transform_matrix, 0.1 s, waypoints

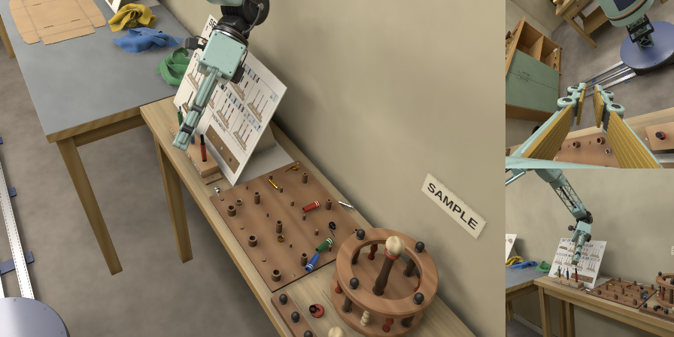R 693 -147 191, -70 -38 -61, 20 71 -67, 17. Camera 453 -895 869, 35 61 -71, 87 -49 0
matrix: -0.691 0.199 -0.695 0.693 0.589 0.712 -0.382 -0.147 0.419 -0.673 -0.609 0.191; gripper: 0.017

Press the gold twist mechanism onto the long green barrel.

matrix: -0.615 0.478 -0.627 0.711 0.717 0.670 -0.192 -0.162 0.329 -0.567 -0.755 0.184
